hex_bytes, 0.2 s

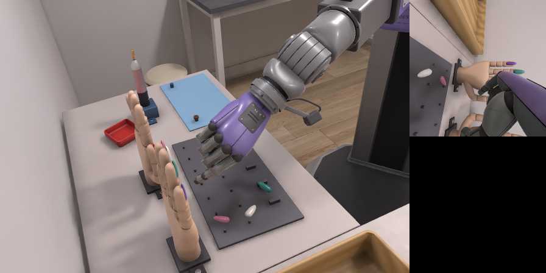R -36 414 457, -67 71 20, -36 -8 -93, 43, tips 15 5 121, 15 90 122, 6 36 87, -9 31 79, -19 33 70. Base. Camera 1312, -7 61 79, 99 11 0

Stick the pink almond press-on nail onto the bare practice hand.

8917F28078D49AD813899800800800800800800800800800800800800800800800800800800
